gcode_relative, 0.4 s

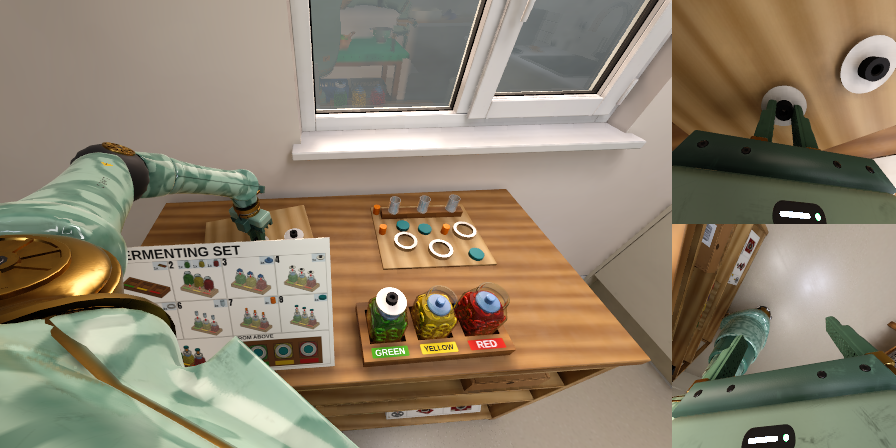R 358 -444 235, 0 0 -100, 0 -100 0, 110. L 402 564 31, 1 0 -100, 18 -98 0, 22. Base. Head 36 45. Camera 105 48 645, 57 42 -71, 59 -81 0

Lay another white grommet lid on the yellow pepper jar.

T2 G91 G1 X15.3 Y-27.2 Z26.3 A0.0 B0.0 C0.0 S12.3
